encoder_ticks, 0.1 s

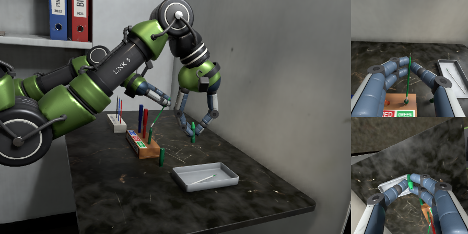R joints -10 21 112 -14 -95 -165, 591 -161 960, 0 0 -100, -98 20 0, 0, tips 0 -9 146, 12 10 147, -12 5 145. L joints -5 -4 120 37 -61 71, 616 139 943, 87 7 -48, 5 -100 -5, 0, tips 0 9 145, 12 -9 146, -12 -8 146. Torso joints 570. Base. Camera 347 -709 1161, 33 90 -29, 95 -31 9
1939,2288,3326,1894,967,175,0,0,-9,146,12,10,147,-12,5,145,1994,2006,3418,2469,1357,2855,0,0,9,145,12,-9,146,-12,-8,146,570,0,0,2048

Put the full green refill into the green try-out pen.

1940,2288,3326,1894,967,175,0,0,-6,144,12,5,145,-12,5,146,1993,2003,3411,2471,1365,2849,1,0,6,145,12,-6,146,-12,-5,145,570,0,0,2048
